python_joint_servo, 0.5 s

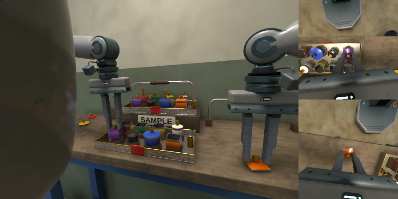R joints 84 77 -99 135 -102 81 -114, 396 -380 30, 0 0 -100, 11 99 0, 31. L joints 95 22 -101 122 89 -80 102, 457 34 76, 0 0 -100, -3 100 0, 27. Torso joints 675. Camera 30 -207 256, 95 24 -20, 23 -97 -6
right.servo_j([1.462, 1.337, -1.722, 2.364, -1.774, 1.413, -1.989])
right.gripper.move(0.031)
left.servo_j([1.654, 0.378, -1.768, 2.131, 1.545, -1.388, 1.777])
left.gripper.move(0.027)
torso.move(0.675)

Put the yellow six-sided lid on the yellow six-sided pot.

right.servo_j([1.461, 1.336, -1.722, 2.364, -1.775, 1.414, -1.987])
left.servo_j([1.700, 0.454, -1.745, 2.126, 1.607, -1.408, 1.688])
